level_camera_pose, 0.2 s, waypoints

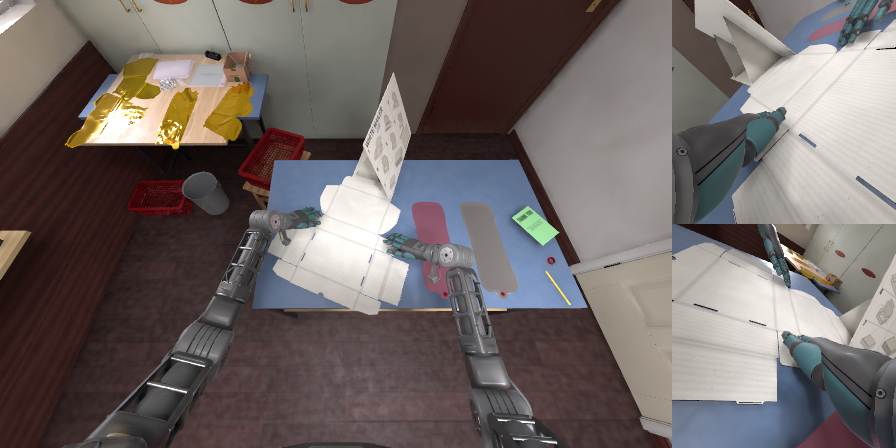R 259 810 248, 0 100 -8, -66 6 75, 29, tips 55 104 74, 26 144 97, 3 153 103, -18 145 97. L -133 809 362, 0 100 -7, -66 -6 -75, 29, tips 55 -104 74, 27 -144 97, 4 -152 104, -18 -145 97. Base. Head 0 64. Camera 1587, 0 90 44, 100 0 0
R565702312500600492434506575029t500500500i500500500m500500500r500500500 L467702340500600493434494425029t500500500i500500500m500500500r500500500 B500500500 E500500

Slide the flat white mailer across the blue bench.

R564703310500600491433507574029i500500499m500498502 L466703338498600491433492426026i500499499m500501500
